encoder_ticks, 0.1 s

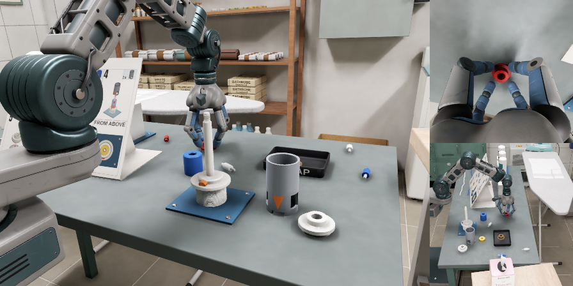R joints 19 -17 38 89 0 53 -70, 657 -64 27, 0 0 -100, 37 93 0, 46, tips 0 -33 157, 32 0 157, 0 33 157, -33 0 158. Torso joints 574. Base. Camera -99 -521 328, 82 47 -33, 48 -87 -5
2260,1853,2478,3060,2046,2655,1255,46,0,-33,157,32,0,157,0,33,157,-33,0,158,574,0,0,2048

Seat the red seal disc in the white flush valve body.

2261,1853,2477,3062,2046,2654,1255,31,0,-21,157,20,0,157,0,22,157,-20,0,158,574,0,0,2048
